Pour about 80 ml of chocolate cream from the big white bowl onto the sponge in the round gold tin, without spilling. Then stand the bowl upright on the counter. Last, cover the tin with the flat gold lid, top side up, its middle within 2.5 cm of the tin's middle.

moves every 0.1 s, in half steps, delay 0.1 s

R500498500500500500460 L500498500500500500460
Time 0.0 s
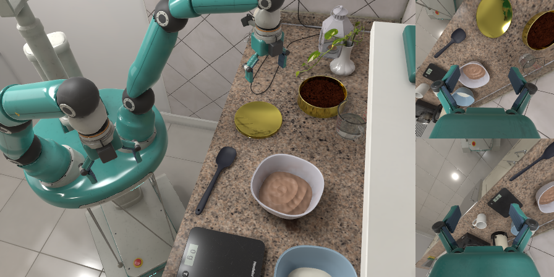C551 R434668362500600500587500549096e375642387 L525672442500600500587500549096e462637468

R498502501504496500460 L493506495500504500460
R497510499513488499460 L484518488502508499460
R494522497523478496460 L472534475502514499500
R493532495534470492461 L460552463502522499460
R491538496541468488500 L452564456503526501464
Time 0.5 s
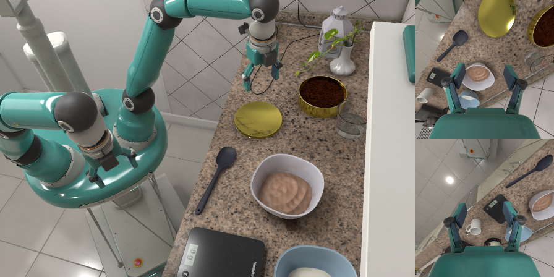C551 R433671362501599513581491558067e374643384 L521678438500600501591499541071e459636469

R493542495546470483500 L449566455503528501500
R493544495546474476500 L449568455502530499500
R493544495548480470500 L448568454502532499500
R490542494545488465500 L446566455500532500500
R492544493543494462500 L448568454500532500500
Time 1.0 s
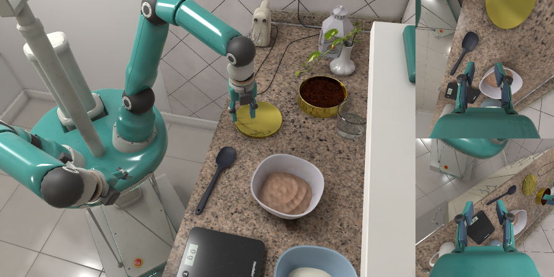C551 R431684360512582556558449563048e368647371 L507698425502600504599498514042e453633471

R492546493541502458500 L448568454498532501500
R493546492538510458500 L448568454498532501500
R492546491532520456500 L448568454498532501500
R492546491528528456500 L448568454497532502500
R492544491523534459500 L449566455497532502500
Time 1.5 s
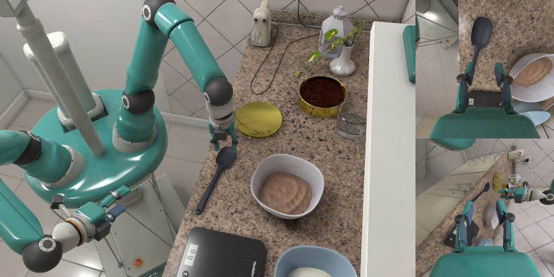C551 R429698358545546576533412533048e354649362 L493718411502600503598498483042e455634467

R494544490519538464500 L453564458498532504500
R495536491513534474500 L461552465498526504500
R494526494505526485500 L472536475497518502500
R496514498502516492500 L484518488497510502500
R498504501501506497500 L494504497
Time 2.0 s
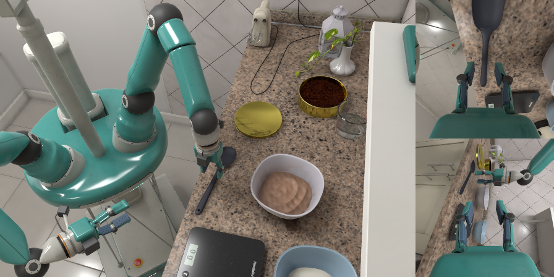C551 R428708355575521563516402514048e343650358 L482733402501600501592500460042e459636458

hold
hold
hold
hold
R499496503 L499496503
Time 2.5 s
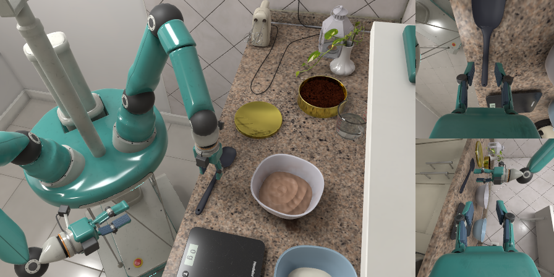C551 R428708355576521562516402513048e343650357 L482733401500600500591500459042e459636458

R499494503 L499494503
R499494503
hold
hold
L500500500
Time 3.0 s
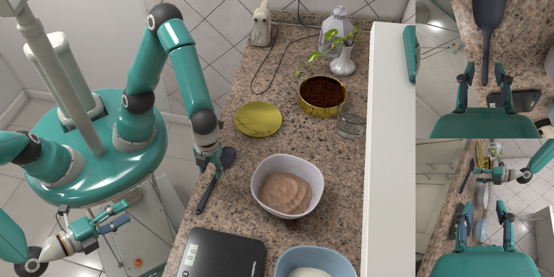C551 R427708355576521562516402513048e343650358 L482732402500600500591500459042e459636458

L500514500
L500532500
L502544499
L502548499
L500544500
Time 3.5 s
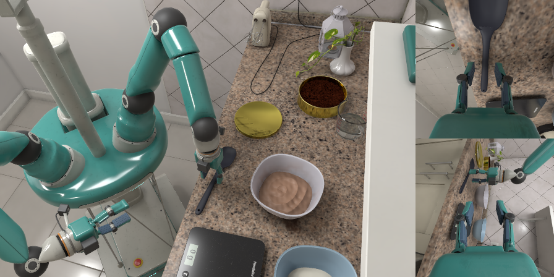C551 R427708355576521562516402513048e343650358 L482741401500600500591500459042e462637455

L500534500
L500518500
L500504500500502500500
hold
hold
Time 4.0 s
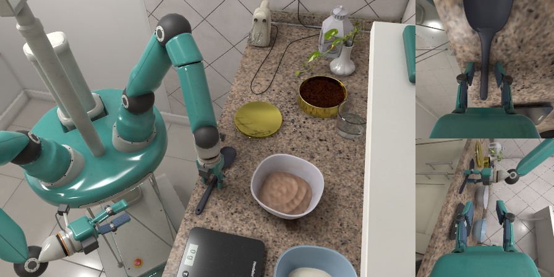C551 R427708356576521562516402513048e343650358 L483746401500600500591500459042e465640451

L500502500500500500490
L498502501500500500490
L500502500500500500490
L498504501500500500490
L498504501500500500490
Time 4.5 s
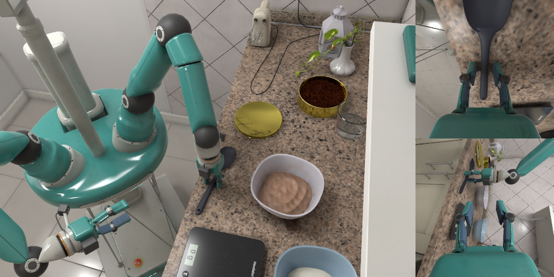C551 R427708356576521562516402513048e343650358 L483746401500600500591500459033e465640451

L501504502500500500470
hold
hold
hold
hold
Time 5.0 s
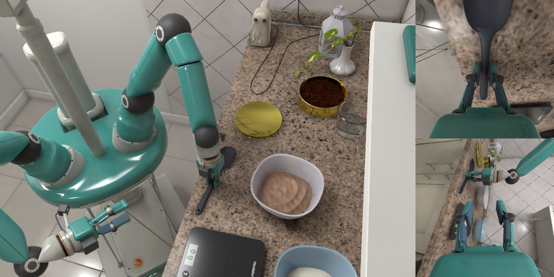C551 R427708356576521562516402513048e343650358 L483746401500600500591500459016e465639451

L498486501
L496466498500502500500
R498496501 L488440491498506501500
L476426482497512502500
L461424469494518506500
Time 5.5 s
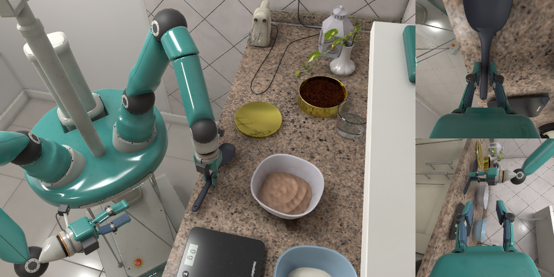C551 R427708355576521562516402513048e343650358 L481737399500600499590500456016e462637454

L448428458492524509500
L441432453489528509500
L439438450489532509500
L439446450488534511500
R502498503 L440458451488532511500
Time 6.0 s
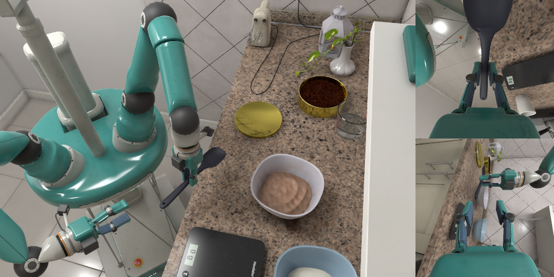C551 R427708355576521562516402513048e343650358 L466719387492599491576501434016e455634457

R514502513 L453472462491526508500
R529506523 L467482475492518507500
R540510530 L484490488
R543512535500502500500 L496496498498502501500
R539510533
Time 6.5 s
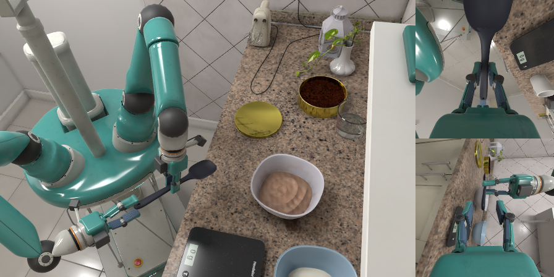C551 R434710361576521562516402513048e346650358 L457714379484598487563500422016e454634454

R531506526
R517504513
hold
hold
R498496501
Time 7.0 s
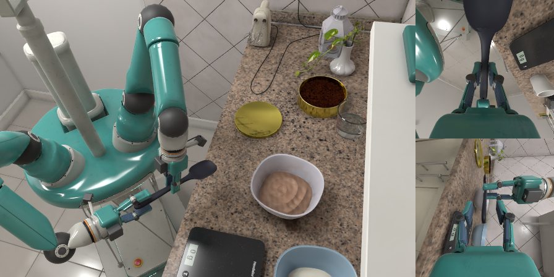C551 R440712365576521561516402513048e351651359 L457714379484598487563500422016e454634454

R499496503500500500460
R499498503500500500460
R500498500500500500460
hold
R498498501500500500461
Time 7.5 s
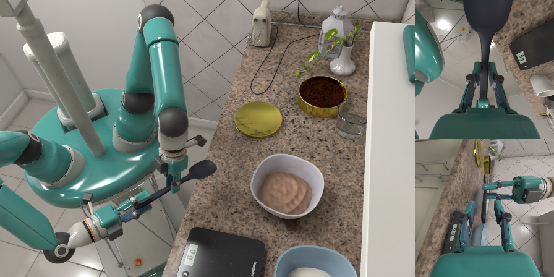C551 R440712365576521561516402513034e351651359 L457714379484598487563500422016e454634454

hold
hold
hold
hold
hold
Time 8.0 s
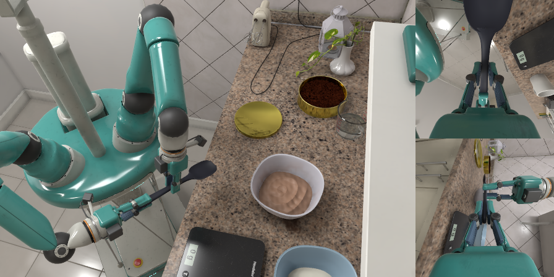C551 R440712365576520561516402513007e351651359 L457714379484598487563500422016e454634454

L498498501500500500534
hold
hold
hold
hold
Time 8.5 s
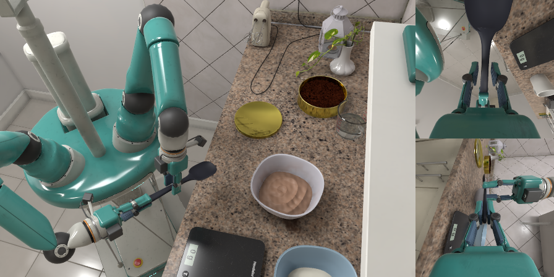C551 R440712365576521561516402513007e351651359 L457714379484598487563500422032e454634454

hold
hold
hold
hold
hold
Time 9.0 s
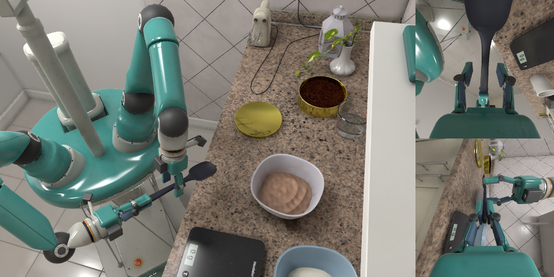C551 R440712365576521561516402513007e351651359 L457714379484598487563500422050e454634454

L503478505500500500540
L510458510500498500540
L528450525503488501540
L549456541504476502539
L567476556505462501500
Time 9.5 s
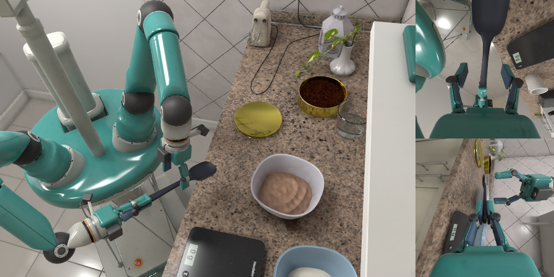C551 R440712365576521561516402513007e351651359 L461706383484598487568501426075e453633457

L576496565508450502500
L580508567508446502500
L581512569508446502500
L581516569507448500500
L581518569507448500500
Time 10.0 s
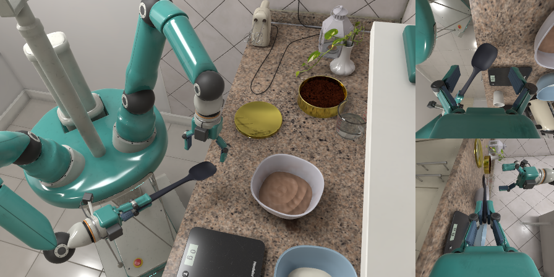C551 R440712365576521561516402513007e351651359 L483706401487598486594507466096e453633468

L581522569507448500500
L580524567509450499500
L580526567509450499500
L580528567509448499500
L579530565509450499500
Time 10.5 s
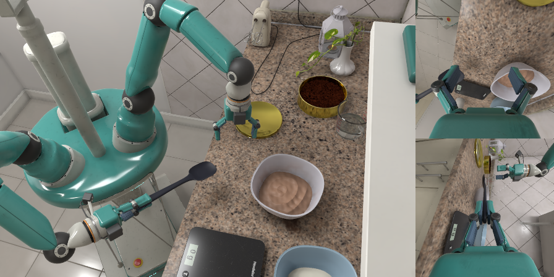C551 R440712365576521561516402513007e351651359 L505713420493599488599509514096e455634471

L579532565509450499500
L579534565509450499500
L579536565508452498500
L576538565510452497500
L576540565510452497500
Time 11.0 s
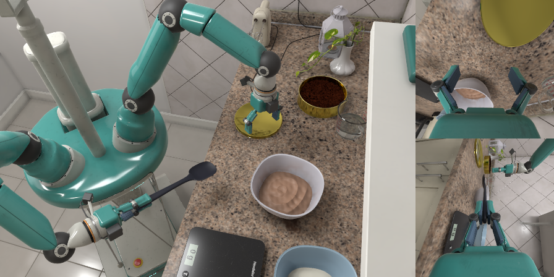C551 R440712365576521561516402513007e351651359 L526723438497600493581507558096e464639469

L574540561510454497500
L570540557510456497500
L554532545507466496500
L536520530505478497500
L518508515
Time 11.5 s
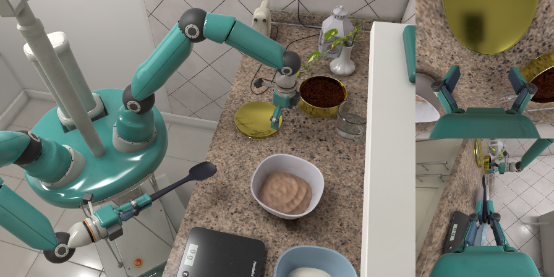C551 R440712365576521561516402513007e351651359 L543733454500600500553500585096e477648469

L505502504
L500500500500500500500
hold
hold
L499516498499500498500
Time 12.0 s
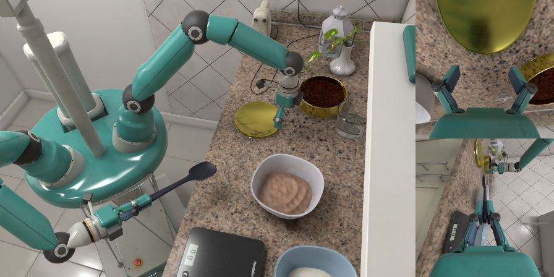C551 R440712365576521561516402513007e351651359 L544734455500600500551500586096e479649469

L497536499
L498554501
L498560501
L493548504
L488528507
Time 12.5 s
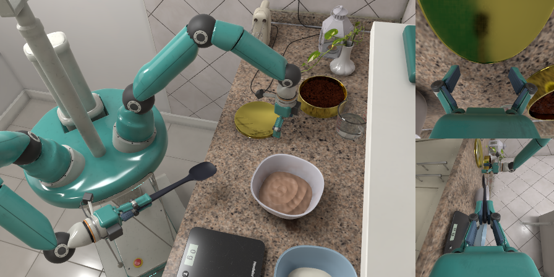C551 R440712365576521561516402513007e351651359 L544746454500600500551500586096e482653469

R498496501 L479512512
L472502519
L461496525
L452496530
L451496531
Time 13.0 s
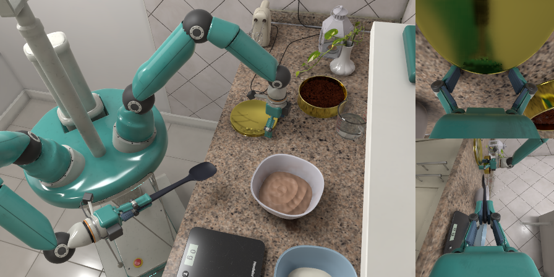C551 R440712365576521561516402513007e351651359 L536749459501600500551500586096e479650471

L451498531
L451498531
L452498530
L458498524
L469498518
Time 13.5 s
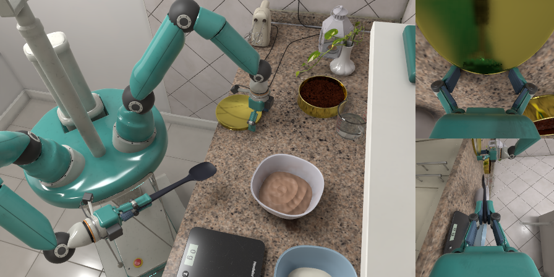C551 R440712365576521561516402513007e351651359 L523749467501600500551500586096e470643475

L484498512
hold
L498498501
hold
L500494500500500500460
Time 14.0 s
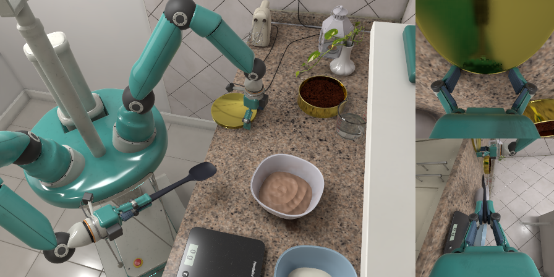C551 R440712365576521561516402513007e351651359 L520749469501600500551500586096e467641476

L502480499500500500460
L506464499500500500460
L518444499
L533430497500504500460
L554432501500510500460
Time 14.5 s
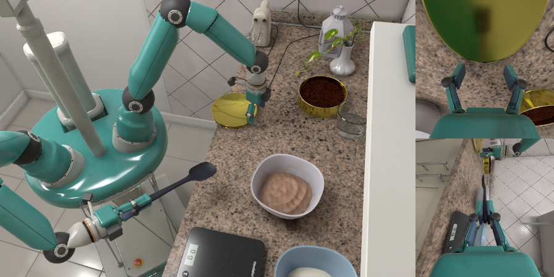C551 R440712365576521561516402513007e351651359 L523740468501600500551499586071e465640476

L573444507501514502466
L585456511503516501500
L589464511502516499500
L591472510500516500500
L594480511500518500500
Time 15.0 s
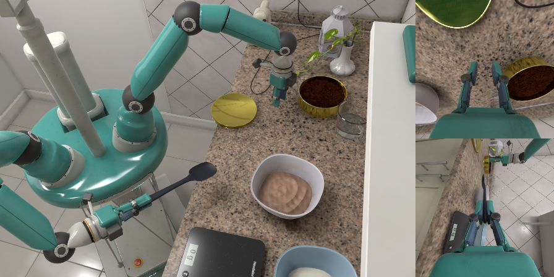C551 R440712365576521561516402513007e351650359 L544726470500600501563499578030e473645475

L589492511499518498500
L582500511499516498500
L565504509499514498500
L544504505499510498500
L523502503
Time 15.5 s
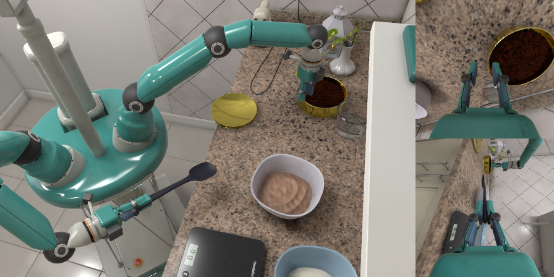C551 R440712365576521561516402513007e351650359 L565725473500600500574500568030e492665472

hold
L501498502500500500500
hold
hold
hold
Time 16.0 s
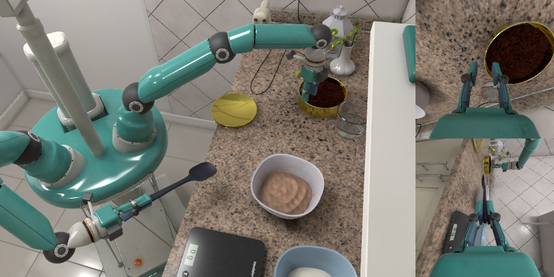C551 R440712365576521561516402513007e351651359 L567726473500600500574500567030e495670472

hold
L498508501
L498522501
L501530502
L501532502
L499530503
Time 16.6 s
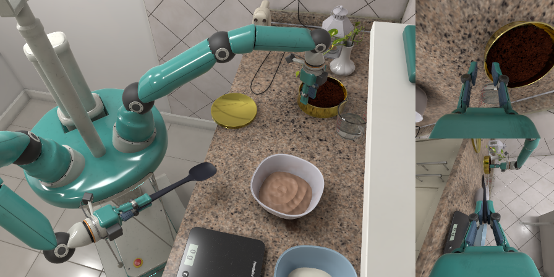C551 R440712365576521561516402513007e351651359 L567730473500600500574500567030e495670472

L498524501
L498512501
hold
hold
hold
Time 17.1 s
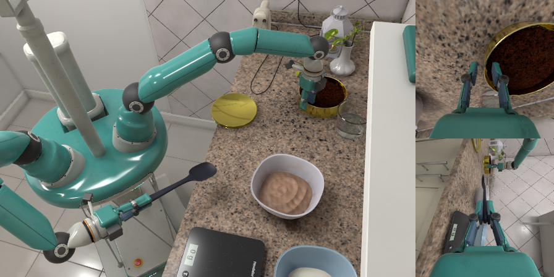C551 R440712365576521561516402513007e351651359 L567736473500600500574500567030e495671472

L500498500500502500470
hold
hold
hold
hold
hold
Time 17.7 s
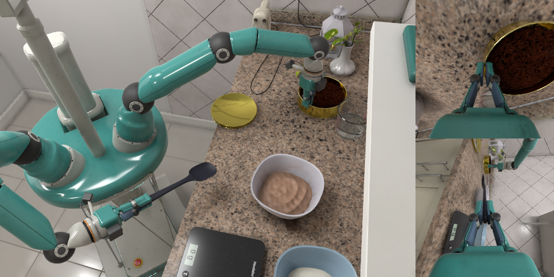C551 R440712365576521561516402513007e351651359 L567736473500600500575500566003e495671472

hold
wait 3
L488496491
L475494480
L457494465
L445494453
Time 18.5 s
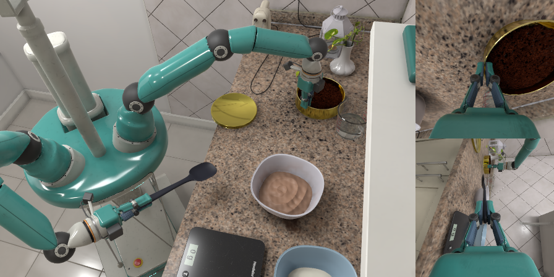C551 R440712365576521561516402513007e351651359 L564736471500600500575500566003e493667472

L437494446
L434496446
L434496446
L434496446
L436496445
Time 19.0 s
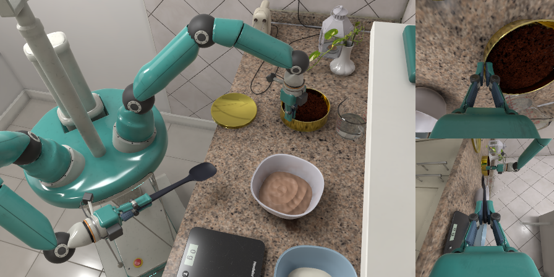C551 R440712365576521561516402513007e351651359 L548736456501600500575499566003e481652469

L436496445
L434496446
L434496446
L434496446
L433498444
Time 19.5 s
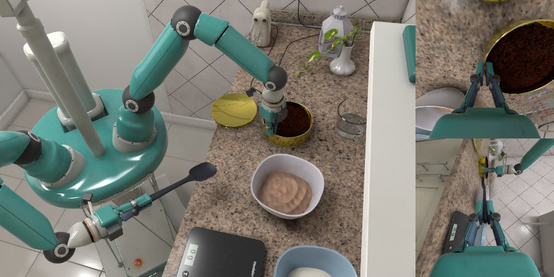C551 R440712365576521561516402513007e351651359 L530735441501600500575499566004e472643467

L434498446
L434498446
L438498448
L444498451
L459498464
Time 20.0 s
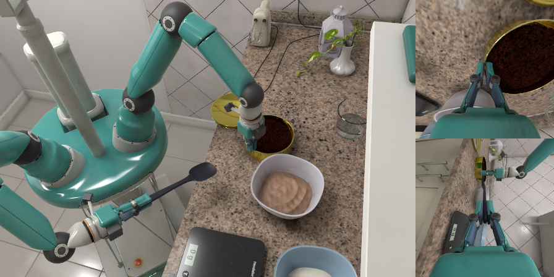C551 R440712365576521561516402513007e351651359 L513735425501600501575499566004e466639464

L471498477
L485498490
hold
L500498500
hold
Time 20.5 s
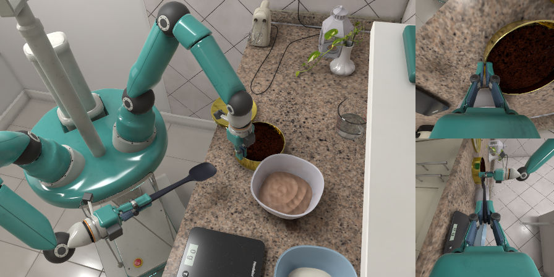C551 R440712365576521561516402513007e351651359 L506735419500600500575500566003e464638463

L500498500500500500522
hold
hold
hold
hold
hold
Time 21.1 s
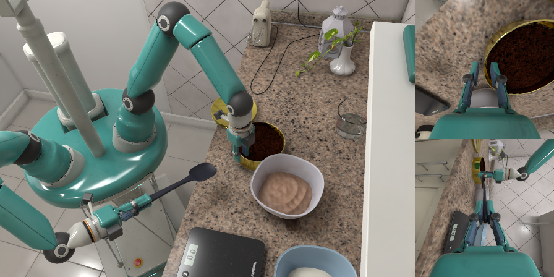C551 R440712365576521561516402513007e351651359 L506735419500600500575500566028e464638463

hold
hold
L501478502500500500518
L504456500498500501500
L523438492494498501500
L548434484489498502500
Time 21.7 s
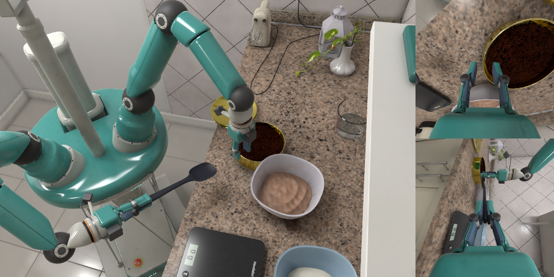C551 R440712365576521561516402513007e351651359 L507729419500600499575501566037e463637464

L574446476485500502500
L590462469480500502500
L597474465477500500500
L600482466476500498500
L600492466476502495500
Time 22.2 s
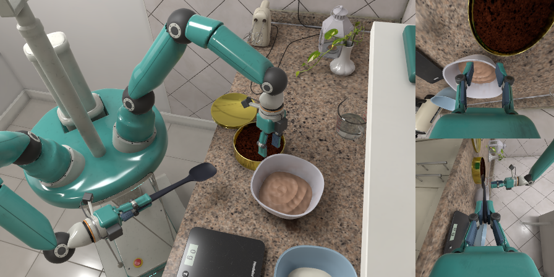C551 R440712365576521561516402513007e351650359 L530718411499598482574513566046e470642461

L600502466476504491500
L598510467475504489500
L590516469477504488500
L569516476482502489500
L547512485488500491500
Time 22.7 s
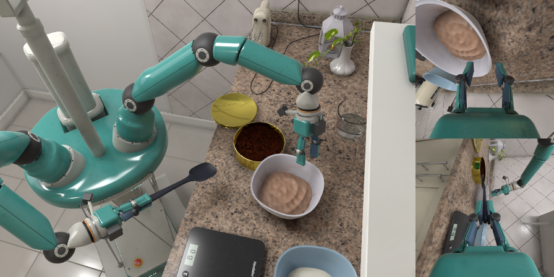C551 R440712365576521561516402513007e351650359 L556720402505592461578520559046e486657454

L522504494493500495500
hold
L500496500499500498500
hold
L498500501
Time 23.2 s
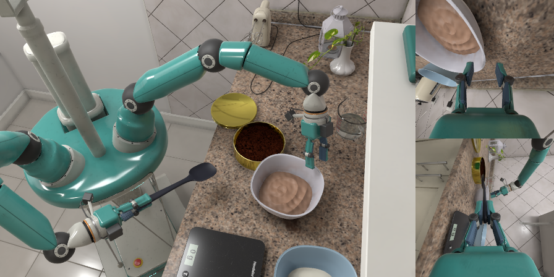C551 R440712365576521561516402513007e351651359 L561721401508590457579520558046e489662453

L497508499502500503500
L496516498504500507500
L494524494506500510500
L492530493507500512500
L492530493508500514500
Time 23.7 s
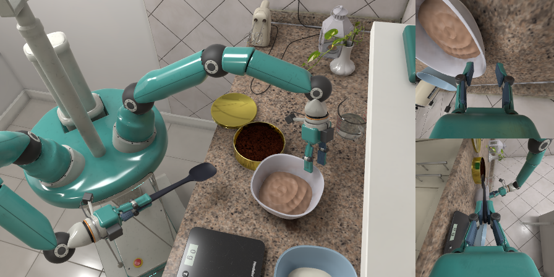C551 R440712365576521561516402513007e351651359 L560726400503592460578523559046e491665451

L493528495506498515500
L493524495504498511500
L494518497504500507500
L497508499
hold
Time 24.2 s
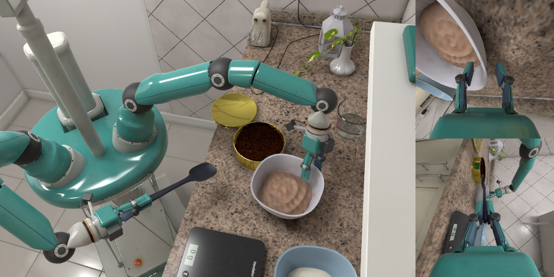C551 R440712365576521561516402513007e351650359 L558733398493593465575528560046e495674446

hold
L498498501
hold
L498498501500500500460
L498496501500500500460
L501496502500500500460
L501498502500500500460
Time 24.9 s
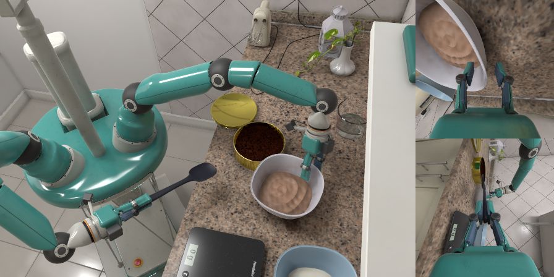C551 R440712365576521561516402513007e351651359 L558733398493593465575528560041e495674446

L498498501500500500464
hold
hold
L501498502
hold
